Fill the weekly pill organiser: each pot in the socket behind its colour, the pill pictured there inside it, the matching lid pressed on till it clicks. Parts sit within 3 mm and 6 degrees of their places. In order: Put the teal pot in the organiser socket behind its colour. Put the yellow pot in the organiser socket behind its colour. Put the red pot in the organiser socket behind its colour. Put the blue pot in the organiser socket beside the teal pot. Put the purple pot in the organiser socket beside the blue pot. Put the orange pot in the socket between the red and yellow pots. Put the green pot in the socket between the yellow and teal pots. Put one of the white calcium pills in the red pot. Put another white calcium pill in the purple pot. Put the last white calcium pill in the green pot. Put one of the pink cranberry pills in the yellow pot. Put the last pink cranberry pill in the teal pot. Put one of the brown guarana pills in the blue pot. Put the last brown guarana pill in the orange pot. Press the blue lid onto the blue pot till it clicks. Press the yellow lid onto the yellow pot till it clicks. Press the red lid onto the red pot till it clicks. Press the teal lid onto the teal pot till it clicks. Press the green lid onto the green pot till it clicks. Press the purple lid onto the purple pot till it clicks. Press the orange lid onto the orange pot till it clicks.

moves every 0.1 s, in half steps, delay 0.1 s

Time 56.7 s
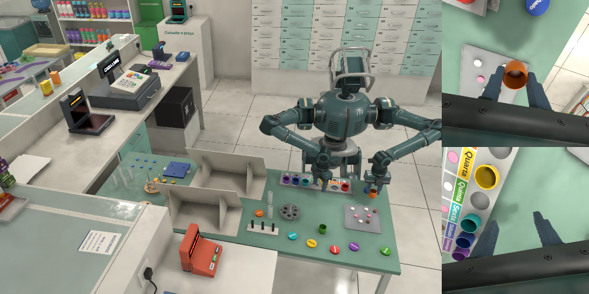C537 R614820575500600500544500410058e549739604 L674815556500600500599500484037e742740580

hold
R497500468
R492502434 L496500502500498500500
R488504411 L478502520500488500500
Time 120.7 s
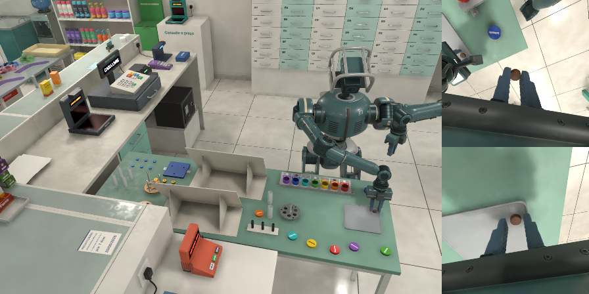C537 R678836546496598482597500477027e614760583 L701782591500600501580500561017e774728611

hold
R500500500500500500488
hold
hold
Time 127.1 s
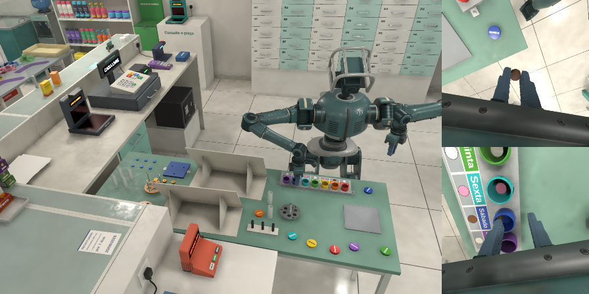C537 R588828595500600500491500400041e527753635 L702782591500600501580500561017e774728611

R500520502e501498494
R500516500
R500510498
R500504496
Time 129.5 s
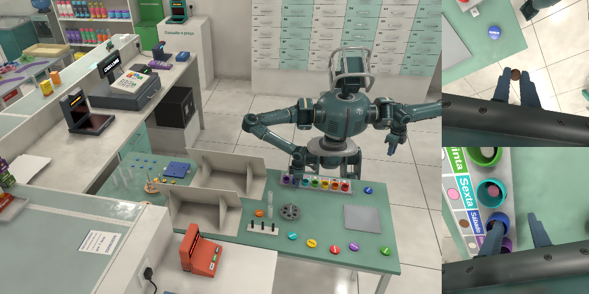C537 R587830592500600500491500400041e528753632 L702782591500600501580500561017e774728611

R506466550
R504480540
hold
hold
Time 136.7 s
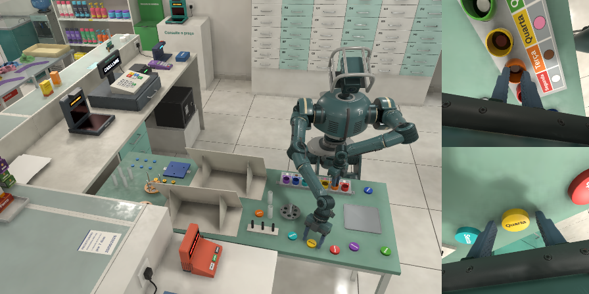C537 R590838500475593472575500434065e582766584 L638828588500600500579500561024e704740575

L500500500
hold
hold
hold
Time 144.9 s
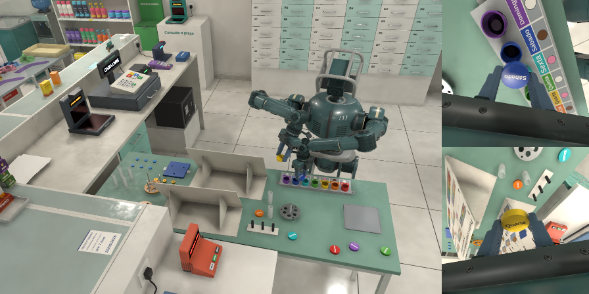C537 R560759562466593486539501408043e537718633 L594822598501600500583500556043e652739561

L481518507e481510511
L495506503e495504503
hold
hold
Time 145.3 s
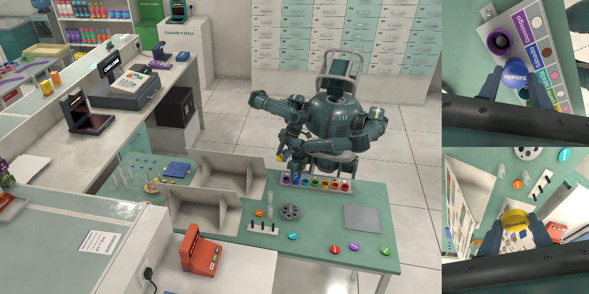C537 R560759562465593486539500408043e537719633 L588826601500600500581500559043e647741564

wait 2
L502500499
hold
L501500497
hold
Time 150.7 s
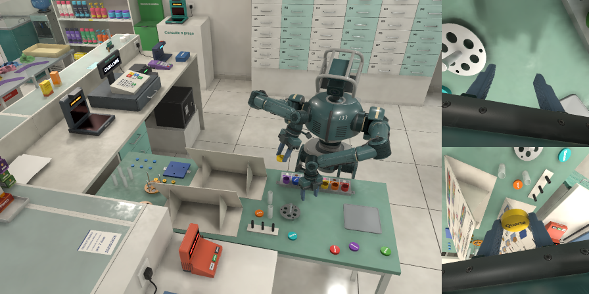C537 R560759563465593486539500408043e537718633 L597823560502600494594500535064e666743553

R566560526 L525500397494522496500
R575568530 L525500397495520498500e521506492
R581574534 L524502397495520498500
R581576534 L524502397493520499500
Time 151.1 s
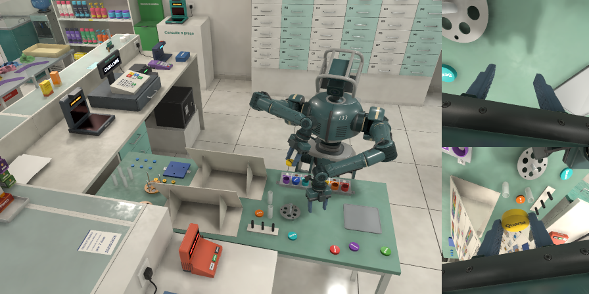C537 R574772569465592485539500408043e539719630 L603823536502599490598500518064e672745551

R581574534 L524504399493520499500
R578574533 L524504399496520500500
R578574533 L524506397496522500500
R578574533 L524510399496522500500
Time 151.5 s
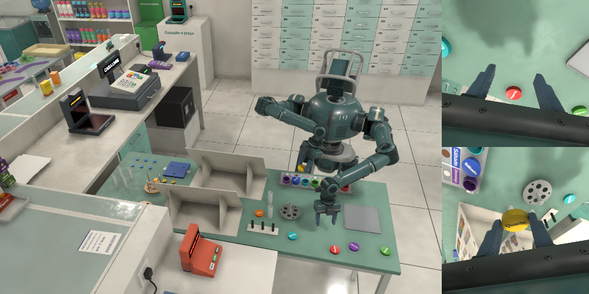C537 R591788576465593485539500408043e545722622 L608823514500599486600500503064e675749550

R578574533e559518452 L523514405494520501500
R577574531500500500500 L520518413494518501500
R577574531 L514526433496516500500
R577574531 L509530458496510500500
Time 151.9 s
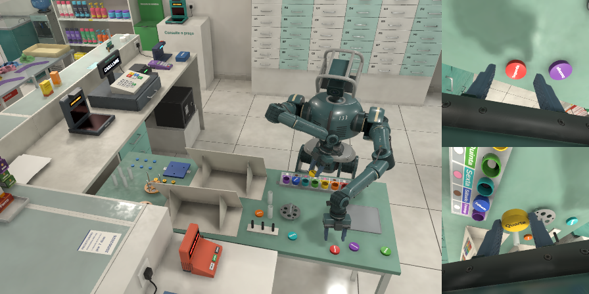C537 R608804583465592485539500408043e557726611 L612826494498598483599500489064e672756550

R575574530 L502522481497506499500
R569572529
R553564523
R532552516
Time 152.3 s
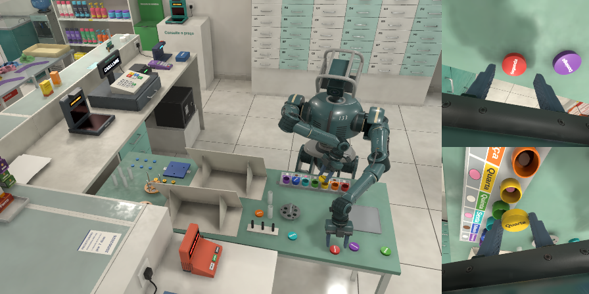C537 R622818589465593486539500408043e573735602 L613830490498598482599500485064e668761551

R514530506
hold
hold
hold
R502504499 L497512499
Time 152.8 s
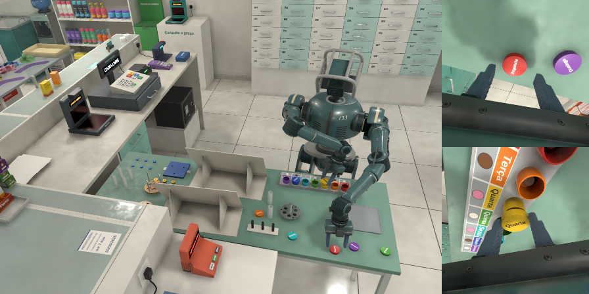C537 R626825591466593486539500408043e578739599 L613830490498598481599500485064e668761551

R502508499 L497522499
R502512499 L496530500
R500512500 L497528499
R500510500 L498522501
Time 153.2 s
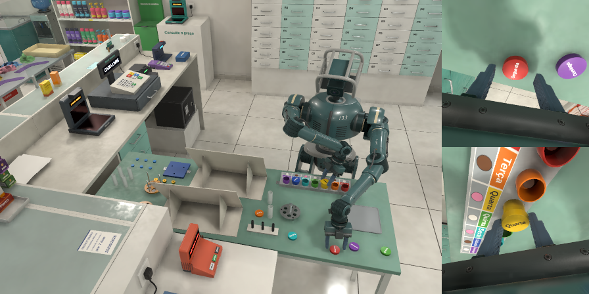C537 R627826590466593485539500408043e578740599 L613834490497598481599500485064e667764551

R500508500 L500514500
hold
hold
hold
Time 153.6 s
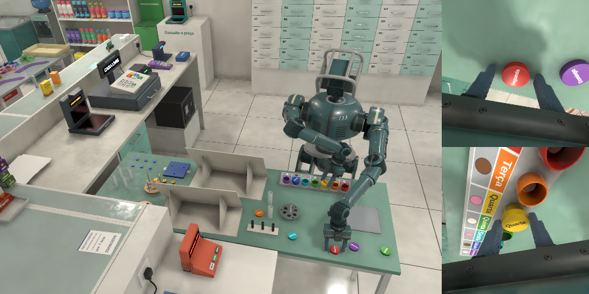C537 R627828590466593486539500408043e579741599 L612837490497598481599500485064e666766552

L500500500498500501466
hold
hold
hold
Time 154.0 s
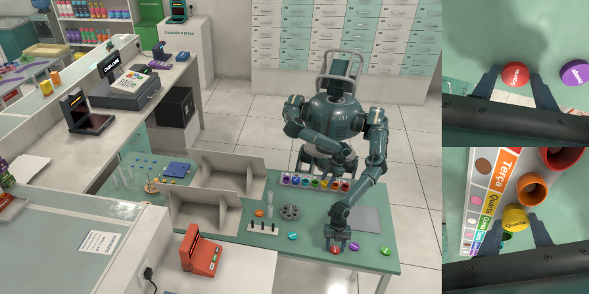C537 R627828590466593486539500408043e579741599 L612837490497598480599500485050e666766552

hold
hold
L500500500
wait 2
R500500500500500500510
R500500500500500500509
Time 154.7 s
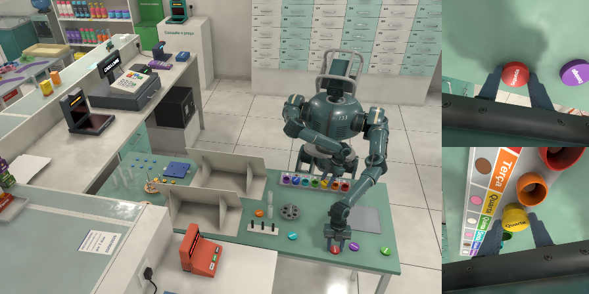C537 R627828590466593486539500408043e579741599 L612837490497598481599500485043e666766552

hold
hold
R497494499
R491482495
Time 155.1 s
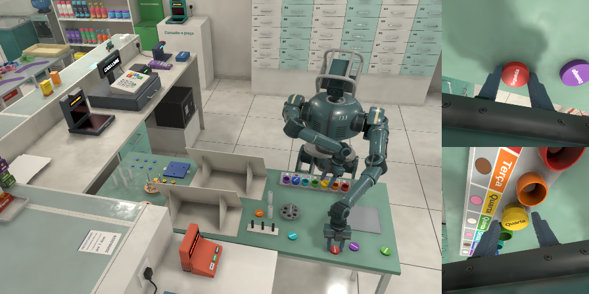C537 R627828590466593486539500408052e579741599 L612837490497598481599500485043e666766552

R491480495500500500472
R495490498
hold
hold
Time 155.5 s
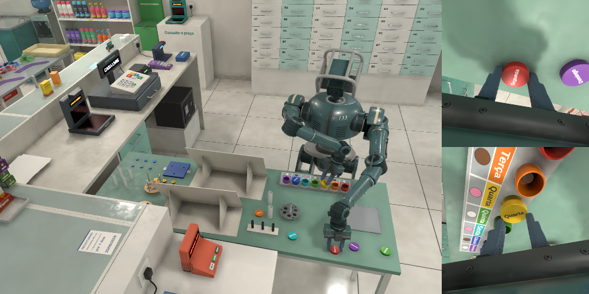C537 R625825590466593486539500408030e577739599 L612837490497598481599500485043e666766552

hold
hold
R500504500
R500510500
R500518500
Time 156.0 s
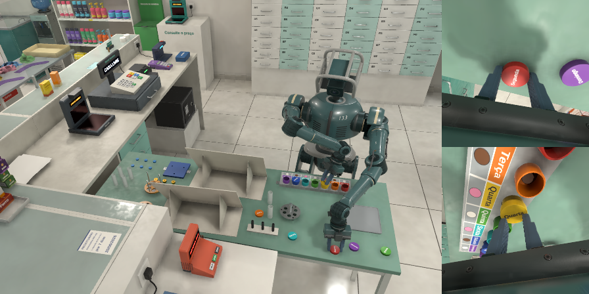C537 R625826590466593485539500408024e577740599 L612837490497598481599500485043e666766552

R500528500
R500532500
hold
R498530501502498499500
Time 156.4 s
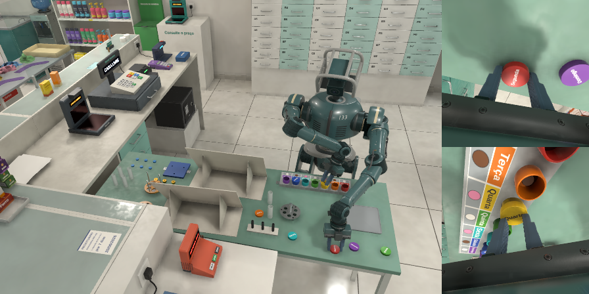C537 R625827590465592485539500408024e578741599 L612837490497598480599500485043e666765552

hold
hold
R500510500
R495490494
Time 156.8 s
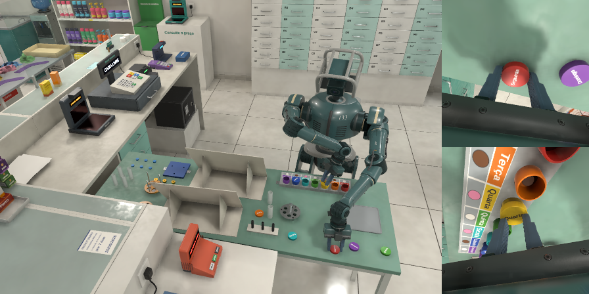C537 R625827590465592484540500408024e578740599 L612837490497598480599500485043e666766552

R474480466502492499500
R452478434500482500540
R438486414499478498500
R436492409499476498500
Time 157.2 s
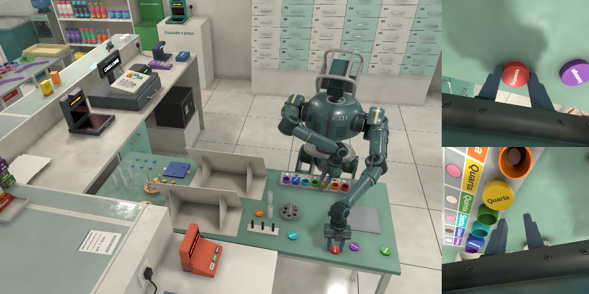C537 R619823580466593482547500412032e572738601 L612837490497598480599500485043e667766552

R436496409500476500500e456496515
R438498410500478500500
R438498408500478500500
R436500409500476500500
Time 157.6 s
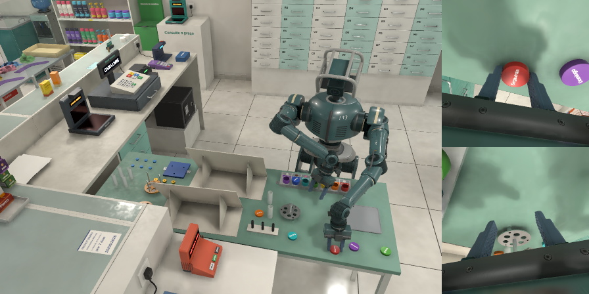C537 R605822561470593477561500421064e562738604 L612837490497598481599500485043e666765552

R437500411500476500500
R437502411498476501500
R436502409498476501500
R438504408500476500500
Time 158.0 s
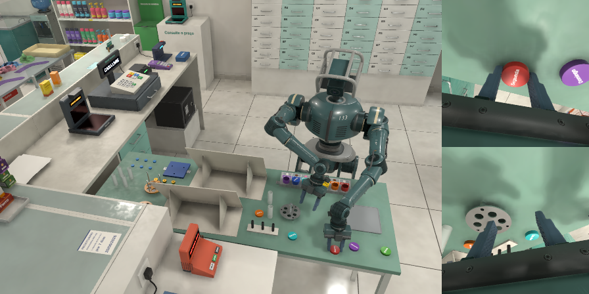C537 R592823542474593473574501432064e556742605 L612837490497598481599500485043e666765552

R438504408500478500500
R438508410497478499500 L500498500
R442512413497478499500 L500486500
R447516419498478501500 L503470505501496502500
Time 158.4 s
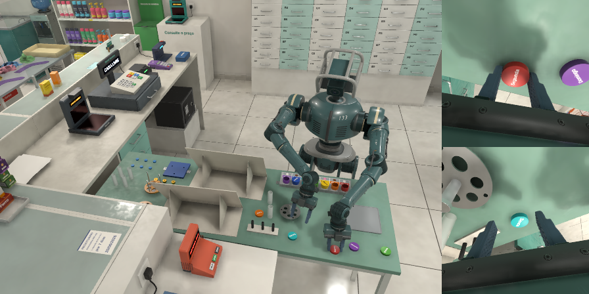C537 R578824522479593469584500445064e556750604 L612837490497598481599500485043e666765552

R461524439498482501500 L510450526501484502500
R475530459498488501500 L520440550500470500500
R490522480498494501500 L529448573500464500500
L537464589502462499500e566434495
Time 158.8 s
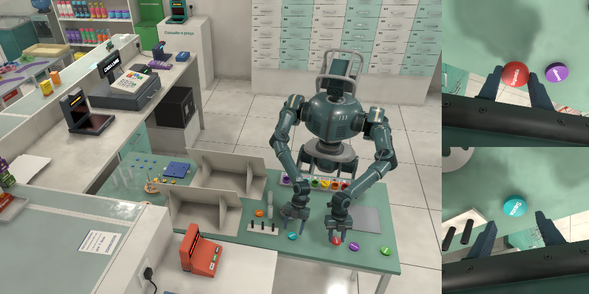C537 R570829511483593467589500454064e562760601 L614828496499598480600501496043e675756549

L540476596502462499500
L540484601502462499500
R502500499 L538490602500460500500
L540492601500460500500
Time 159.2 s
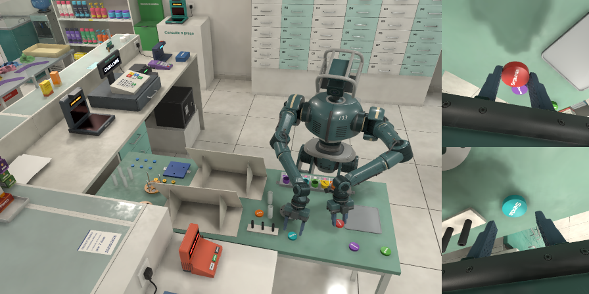C537 R570830511483593467589500455064e563761601 L624822518505598481596501527043e688744548

L540494601503462501500
L540498601503462501500e526474507
L540500601502460499500
L540500601502460499500
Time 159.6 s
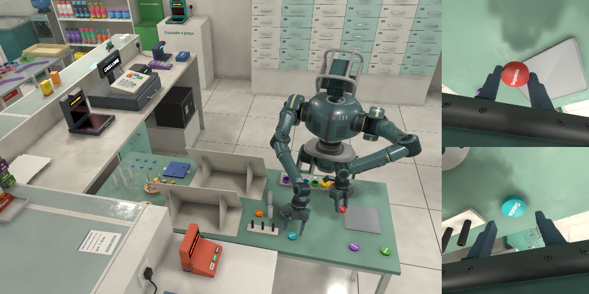C537 R570830511483593466589500455064e563761600 L632821539509598483585501552043e695738550

L540500601502462499500
L540502601500462500500
L538502602500462500500e502488504
L538502602503462501500e494488505
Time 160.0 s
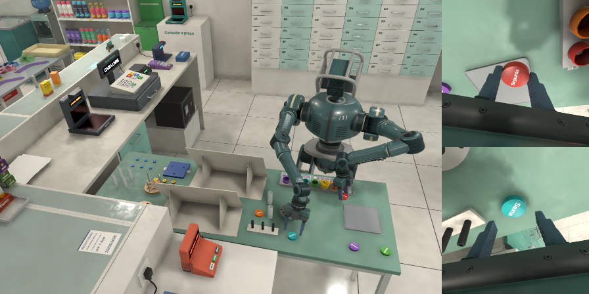C537 R570830511483593466589500455064e563761600 L640821558513598486570501571043e699735551

L539504599503462501500e491490504
L536510593502464499500e484498499
L528518571502472499500e479506497
L516526548502482499500
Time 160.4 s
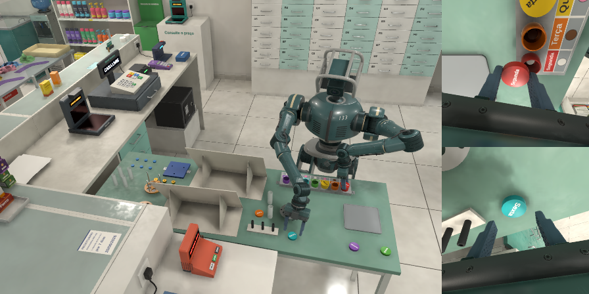C537 R570830511483593466589500455064e563761600 L649822580517598491546501589043e697733551

L510520524502490499500
hold
hold
hold
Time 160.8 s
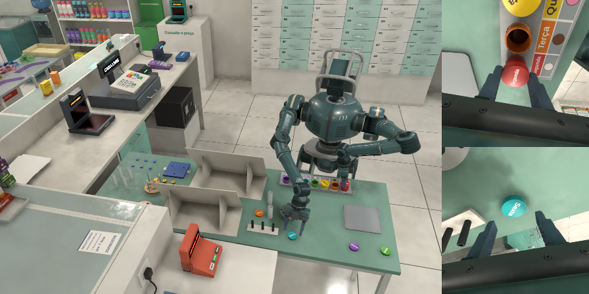C537 R570830511483593466589500455064e563761600 L651825585518598492540500592043e694735551

R501512502500498500500 L501506497
R501524502 L503510496
R501530502 L504514498
R501528502 L502514499499500503500
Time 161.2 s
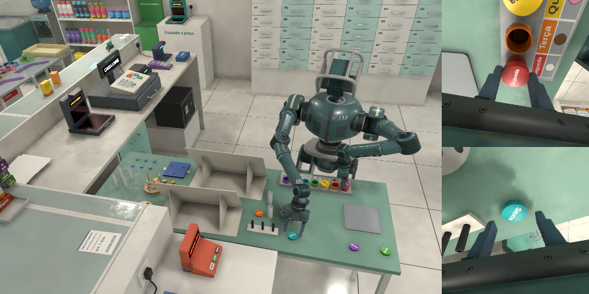C537 R570833511483593466590500455064e563762601 L651827584518598493540500592043e694736550

R501524502 L500510500
R500516500 L500506500500500500500
R500508500 L500504500
hold
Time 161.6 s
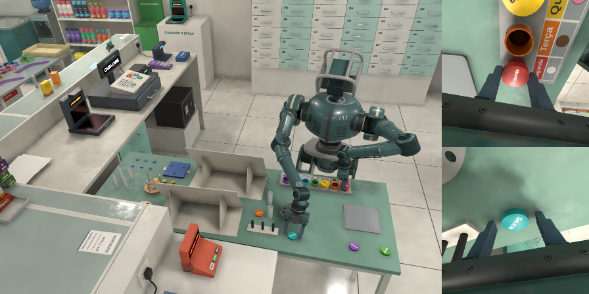C537 R571837511483593466590500455064e564765600 L651829584517598492540500592043e694737550

hold
R500500500502500499466
hold
R500500500500500500500
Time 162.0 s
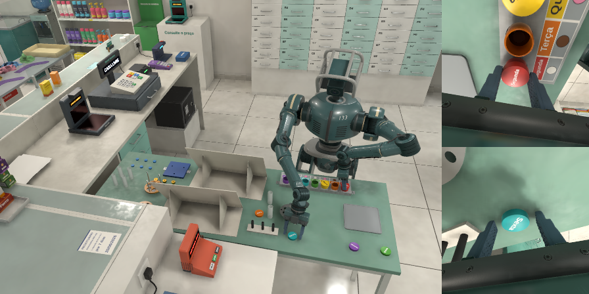C537 R571838511483593467590500455059e564766600 L651829584517598492540500592043e694737550

hold
hold
hold
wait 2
L500500500500500500510
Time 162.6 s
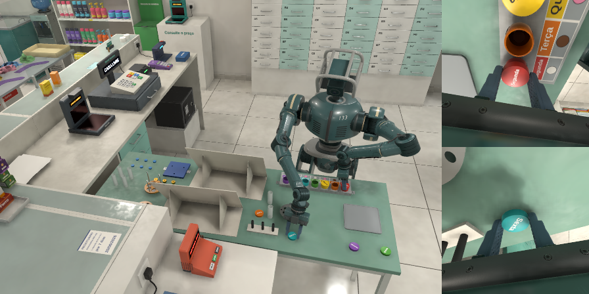C537 R571838511483593467590500455043e564766600 L651829584517598492540500592043e694737550

hold
hold
hold
L504494498
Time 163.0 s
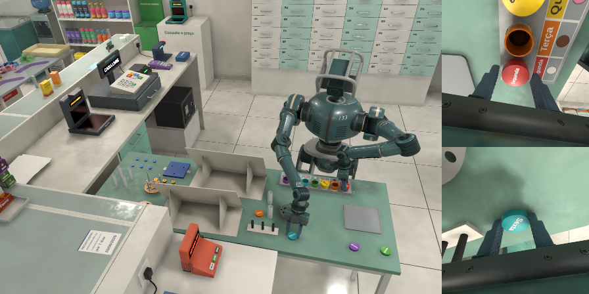C537 R571838511483593467590500455043e564766600 L651829584517598492540500592053e694737550

L509482496
L508478494500500500472
L505488496
L502498499
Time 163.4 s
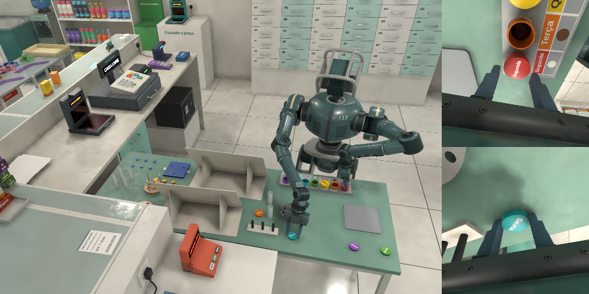C537 R571838511483593467590500455043e564766600 L652826584517598492540500592045e697736551

hold
hold
hold
L500504500
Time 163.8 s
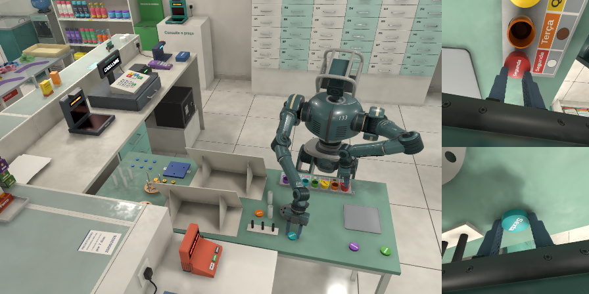C537 R571838511483593467590500455043e564766600 L653826584517598492540500592025e697735551

L500510500
L500520500
L500528500
L502530499
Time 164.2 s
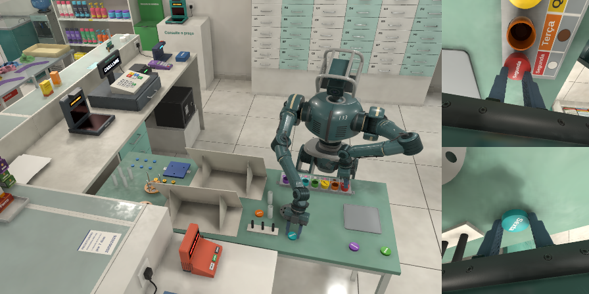C537 R571838511483593467590500455043e564766600 L652827584517598492540500592025e697736550

L502530499
hold
hold
hold
L502508499
